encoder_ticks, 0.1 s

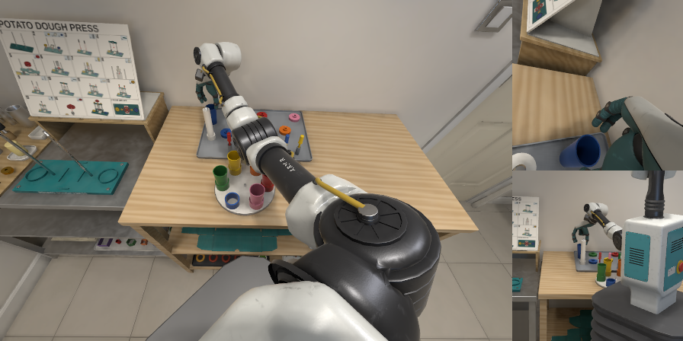R joints 65 21 49 24 -77 -21, 687 -415 103, 0 0 -100, 99 13 0, 56, tips 15 11 124, 24 82 125, 6 83 125, -10 40 66, -22 39 59. Torso joints 313. Base. Head -44 50. Camera 77 -58 555, 42 -45 -79, -70 -72 4
2785,2288,2606,2322,1174,1807,56,15,11,124,24,82,125,6,83,125,-10,40,66,-22,39,59,313,0,0,2048,1545,2614

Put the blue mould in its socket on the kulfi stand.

2772,2287,2595,2325,1196,1801,47,15,16,124,24,77,125,6,78,125,-10,41,66,-21,39,59,313,0,0,2048,1546,2613
